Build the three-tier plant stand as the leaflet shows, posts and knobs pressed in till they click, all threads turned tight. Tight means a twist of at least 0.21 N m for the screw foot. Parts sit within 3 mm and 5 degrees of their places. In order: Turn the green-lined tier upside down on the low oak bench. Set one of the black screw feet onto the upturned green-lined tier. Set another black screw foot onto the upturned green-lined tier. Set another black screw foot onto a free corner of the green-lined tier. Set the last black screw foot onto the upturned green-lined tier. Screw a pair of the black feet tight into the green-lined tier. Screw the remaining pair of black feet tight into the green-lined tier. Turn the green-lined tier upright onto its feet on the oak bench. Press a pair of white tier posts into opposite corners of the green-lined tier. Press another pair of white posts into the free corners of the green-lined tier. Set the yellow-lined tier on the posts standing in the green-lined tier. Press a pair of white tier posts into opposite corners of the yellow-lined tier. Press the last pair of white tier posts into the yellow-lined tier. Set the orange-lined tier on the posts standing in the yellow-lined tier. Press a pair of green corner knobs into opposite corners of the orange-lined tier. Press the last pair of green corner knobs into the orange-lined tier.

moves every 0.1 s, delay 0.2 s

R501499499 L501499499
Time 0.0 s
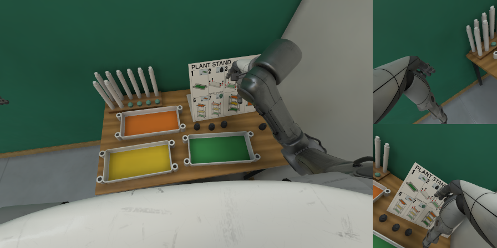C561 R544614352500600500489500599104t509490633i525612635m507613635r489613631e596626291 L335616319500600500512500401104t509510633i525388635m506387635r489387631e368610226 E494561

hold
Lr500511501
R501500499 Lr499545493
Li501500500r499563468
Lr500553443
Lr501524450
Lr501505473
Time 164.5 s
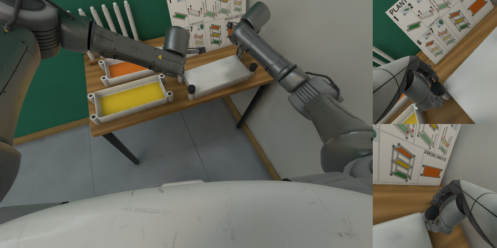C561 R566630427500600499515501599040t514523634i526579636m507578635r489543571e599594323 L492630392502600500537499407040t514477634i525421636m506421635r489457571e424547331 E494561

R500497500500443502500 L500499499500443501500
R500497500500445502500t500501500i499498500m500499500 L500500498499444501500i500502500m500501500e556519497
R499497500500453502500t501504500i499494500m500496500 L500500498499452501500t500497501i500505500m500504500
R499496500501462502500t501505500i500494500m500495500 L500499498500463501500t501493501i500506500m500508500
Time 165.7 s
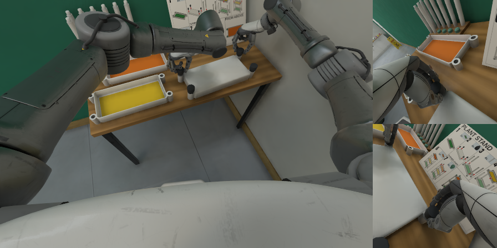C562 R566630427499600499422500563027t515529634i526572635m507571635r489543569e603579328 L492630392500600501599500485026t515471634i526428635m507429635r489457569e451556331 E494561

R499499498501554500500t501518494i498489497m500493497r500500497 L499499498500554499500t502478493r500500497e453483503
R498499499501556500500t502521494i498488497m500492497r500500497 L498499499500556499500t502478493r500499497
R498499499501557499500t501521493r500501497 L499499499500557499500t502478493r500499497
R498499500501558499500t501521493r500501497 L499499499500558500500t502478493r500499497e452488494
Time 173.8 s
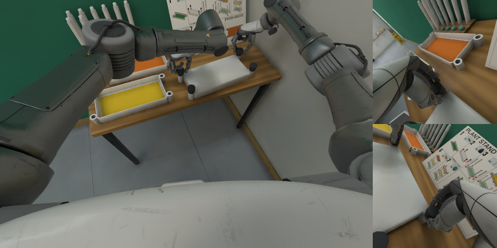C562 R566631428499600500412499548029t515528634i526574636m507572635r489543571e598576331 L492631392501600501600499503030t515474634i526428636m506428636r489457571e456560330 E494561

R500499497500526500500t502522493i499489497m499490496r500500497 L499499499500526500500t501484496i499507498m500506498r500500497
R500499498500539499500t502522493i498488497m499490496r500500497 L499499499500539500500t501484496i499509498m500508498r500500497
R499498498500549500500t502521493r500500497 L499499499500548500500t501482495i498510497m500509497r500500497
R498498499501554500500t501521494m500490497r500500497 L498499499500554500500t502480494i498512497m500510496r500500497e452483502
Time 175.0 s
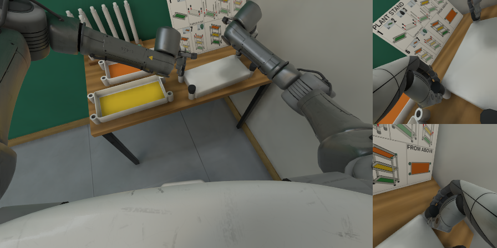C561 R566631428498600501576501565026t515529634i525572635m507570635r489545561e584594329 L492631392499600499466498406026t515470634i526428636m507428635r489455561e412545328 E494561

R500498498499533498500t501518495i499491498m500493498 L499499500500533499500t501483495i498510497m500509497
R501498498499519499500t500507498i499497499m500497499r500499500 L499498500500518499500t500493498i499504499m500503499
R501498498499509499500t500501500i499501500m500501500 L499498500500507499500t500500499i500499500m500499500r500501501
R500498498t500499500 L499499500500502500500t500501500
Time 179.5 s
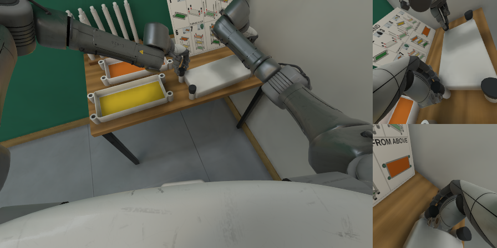C562 R566631428499600501595501532026t515529634i526571636m506570635r489546560e568590334 L493631392499600499434499425026t515470634i526428636m507428635r489453560e413537328 E494561

Rt500499500i500501500m500501500 Li500499500m500499500
hold
Rt500501500i499501500m500501500 Lt500500499i500499499m500499499
Rt500499500i500502500m500502500 Lt500501500i500499500m500499500
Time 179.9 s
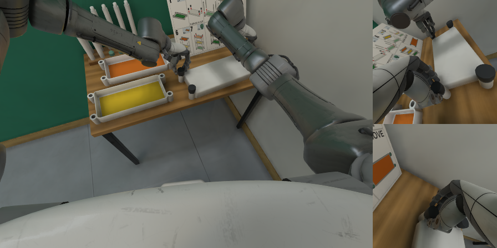C562 R566631428500600501598500518030t515526634i526573636m506571635r489546560e564587336 L492631392500600499424500435030t515472634i526426636m507426635r489454560e415533328 E494561

Rt499496500i500506500m500506500r500499502 Lt499505500i500495500m500495500r500500501
Rt499495500m500506500r500499505 Lt499505500m500494500r500501505
Rt500497500r500497507 Li500497500m500496500r500501506
Ri500501500r500498507 Lm500499500r500501506
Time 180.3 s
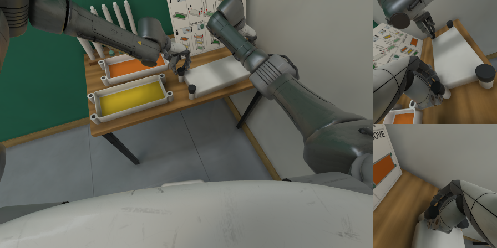C562 R566631428500600501598500518038t514523634i526578636m506576635r489545562e564587336 L492631392500600499424499435038t514476634i526422636m507422635r489455562e416533328 E494561

R500499499500495500500t500501500m501501500r500499506 L500500498500495500500m500501500r500501506
R501499499500488500500 L501500498500488500500r500501505
R501499500500473500500e532514489 L500500497500474500500
R501498500500457500500 L500499499500460500500e492536499
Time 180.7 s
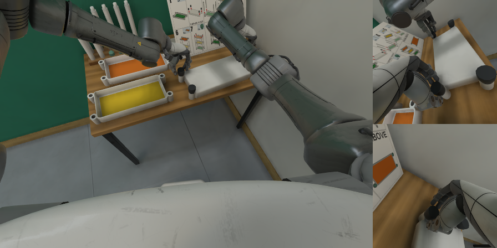C562 R566631428500600500597500526040t514523634i526579636m507578635r489543570e566589335 L493631392500600499429499430040t514477634i526421636m507421635r489456570e413536328 E494561

R501499499500447501500 L500499499501451500500
R501499498500444501500 L501498499501448500500e519523505
R500499498500443501500 L500499499501447500500
R500498499500443501500 L500499500501447501500e541513509
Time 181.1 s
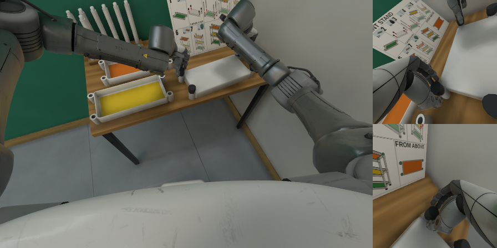C561 R566631428500600500560500580040t514523634i526579636m507579635r489543571e588595327 L492631392501600499484499401040t514477634i526421636m507421635r489456571e413549328 E494561

R500499499500443502500 L500501499500447501500
R500498499500443502500 L500499499500447501500e550512507
R500498499501443502500 L500500498500447501500
R501497500500445502500 L500498499500448501500
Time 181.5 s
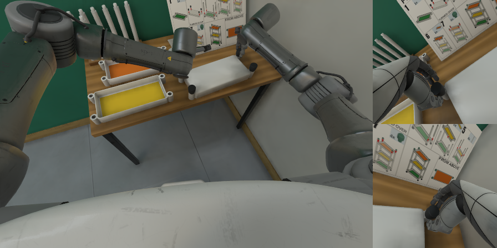C561 R566632428500600499484501599040t514523634i526579636m507579635r489543571e604590322 L492631392502600500556499417040t514477634i526421636m507421635r489456571e428554331 E494561

R500496500500451501500t501504500i500495500m500496500 L500499498499454501500t500497500i500505499m500503500e550514499
R499496500501460501500t501506500i500494500m500495500 L500499498499462501500t501496500i500506499m500505500
R498496499501471502500i500494500m500495500 L500499498500472501500i500506500
R499497499500481501500t501505500i500498500m500495500 L500500498500482501500t500497500i500504500m500505500
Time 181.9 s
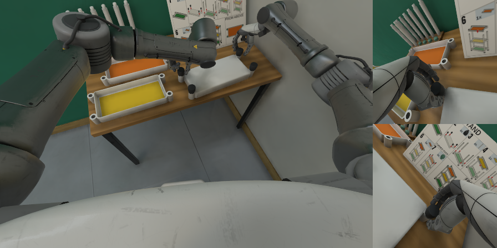C562 R566631428501600500425501566033t515526634i526576636m507575635r489543571e603580327 L492631392502600501594499467035t514475634i526425635m507424635r489456571e446559331 E494561

R499497498499489500500t500499500m500495500 L499499498500490501500t500497500i500504500m500505500
R499497498499495500500t500501500i499497500m500499500 L499499499500495500500t500497500i499500500
Rt501513497i499491498m499495498r500501499 Lt500495499i499502499m500502499
Rt502525493i498487497m499491496r500500497 Lt501483496i499507498m500506497r500500498
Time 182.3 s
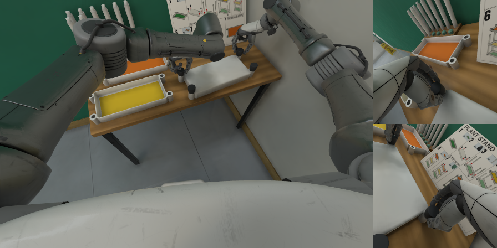C562 R566631428500600499414500550030t515527635i526574636m507572636r489543571e598577331 L492631392501600501599499485029t515474634i526428635m507428635r489456571e452561331 E494561

R499498499500503500500t503529490i498486495m499489495r500500497 L499499498500502500500t502478494i499511497m499509496r500500497
R499498499501505500500t503528490i498485495m500489495r500500497 L499499498500505500500t501480494r500500497
R499498498501512499500t503529490i498483495m500488495r500500497 L499498499500512500500t501480494i498512497m500510496r500500497
R500498498500521499500t503529490r500500497 L499498499501521500500t501480494r500500497
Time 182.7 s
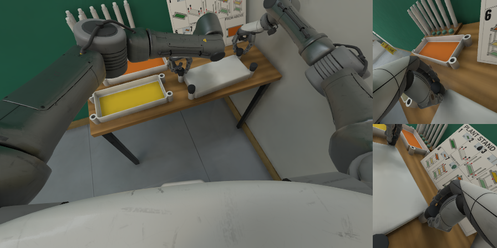C562 R566631428499600499415500553025t515530634i526573636m506570635r489543568e599577330 L492631392501600501598499483026t515471634i526428635m506429635r489456568e451561331 E494561

R500498498500532500500t503530489i497482495m500487495r500500497 L499499499501531500500t501480494m500511496r500500497e472490503
R499499498500543500500t503531488r500501497 L499499499500539500500t501479494r500499497
R499499498501550500500t503531488i497482494r500501497 L499499499499544500500t502476492i498514496m499512496r500499497
R498499499501553500500t503531488m499487495 L499499499500547499500t502473491i498515496m499513495r500499497e458487499
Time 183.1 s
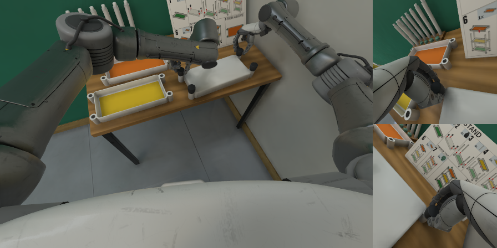C562 R566631428500600499444501583025t515530634i526572636m507570635r489544564e606583324 L492631392500600501584500445026t515471634i526428635m507429635r489456565e440557332 E494561

R497499499501554499500t503531488r500501498 L499499499500547499500t502471489i498516495m500514494r500499497
R498498499501555499500t503531488 L499499499500547499500t502471490
R498498499501550499500t503531489r500501499 L499499499500543499500t502471490r500499499e464493494
R498498499500540499500t503531488r500502499 L499499499500537499500t502471490r500499499
